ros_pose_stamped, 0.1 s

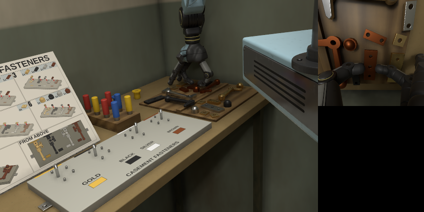R 847 222 14, 0 0 -100, 73 68 0, 23, tips 0 -26 157, 30 114 166, 0 20 159, -30 115 165. Base. Camera -372 403 401, 94 -1 -35, -6 -99 -11
pose: {position: {x: 0.8470, y: 0.2218, z: 0.0138}, orientation: {x: 0.400, y: 0.917, z: 0.001, w: 0.001}}
gripper: {position: 0.0229}
thumb: {thumb_x: 0.0000, thumb_y: -0.0263, thumb_z: 0.1571}
index: {index_x: 0.0303, index_y: 0.1144, index_z: 0.1656}
middle: {middle_x: 0.0000, middle_y: 0.0199, middle_z: 0.1587}
ring: {ring_x: -0.0303, ring_y: 0.1146, ring_z: 0.1649}
base: {forward: 0.0000, left: 0.0000, turn_left: 0.000}

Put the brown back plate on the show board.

pose: {position: {x: 0.8471, y: 0.2220, z: 0.0155}, orientation: {x: 0.400, y: 0.917, z: 0.002, w: 0.001}}
gripper: {position: 0.0079}
thumb: {thumb_x: 0.0000, thumb_y: -0.0233, thumb_z: 0.1570}
index: {index_x: 0.0303, index_y: 0.1124, index_z: 0.1666}
middle: {middle_x: 0.0000, middle_y: 0.0169, middle_z: 0.1587}
ring: {ring_x: -0.0303, ring_y: 0.1076, ring_z: 0.1699}
base: {forward: -0.0001, left: 0.0000, turn_left: 0.000}
